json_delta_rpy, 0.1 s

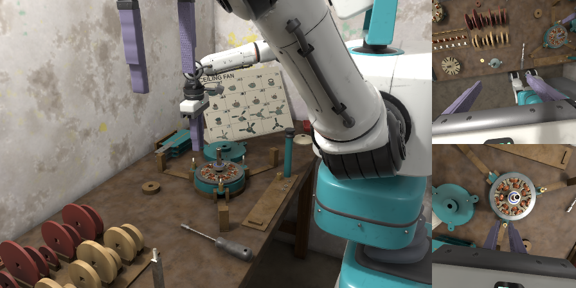R 587 -202 132, -2 0 -100, -11 99 0, 25. L 362 251 492, 0 0 -100, 0 -100 0, 128. Base. Camera 18 726 626, 43 -80 -41, -89 -46 -3

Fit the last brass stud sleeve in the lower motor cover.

{"right": {"position": {"x": -20.5, "y": -9.9, "z": 9.3}, "rotation": {"roll": -0.2, "pitch": 1.4, "yaw": 6.7}}}
